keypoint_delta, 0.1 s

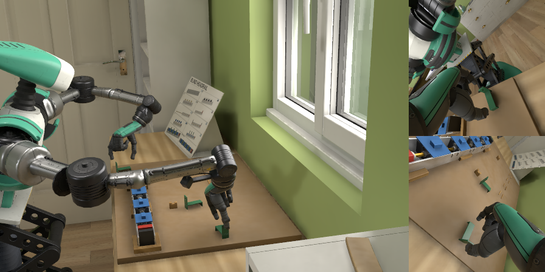R 22 625 1234, 20 98 -4, -34 10 94, 41, tips 15 8 124, 15 85 125, 6 43 74, -10 40 66, -22 39 60. L -328 606 1740, -8 98 -20, 92 15 37, 41, tips 15 -8 125, 15 -85 125, 6 -43 74, -10 -40 66, -21 -40 59. Base. Camera 686, -1 30 96, 100 4 0

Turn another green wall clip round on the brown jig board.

R499476505498501493500501503t500500500i500500500m500500500r500500500l501500499 L500500500496499498504501502t500500500i500500500m500500500r500500500l500500500 B500500500
